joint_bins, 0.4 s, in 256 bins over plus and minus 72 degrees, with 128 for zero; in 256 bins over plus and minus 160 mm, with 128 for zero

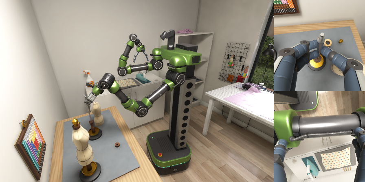R joints 2 79 131 1 110 -1, 251 -229 1283, 0 0 -100, 100 0 0, 126, tips 0 -75 146, 12 74 147, -12 74 147. L joints 14 54 95 51 -106 94, 762 282 1152, 71 1 -71, 1 -100 -1, 1, tips 0 10 144, 12 -8 146, -12 -7 146. Torso joints 485. Base. Camera 575 1137 1599, -17 -89 -43, -98 21 -5

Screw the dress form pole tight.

128 128 128 128 128 128 255 128 128 128 128 128 128 128 128 128 130 131 122 136 123 121 0 128 126 126 128 130 126 128 130 126 128 128 128 128
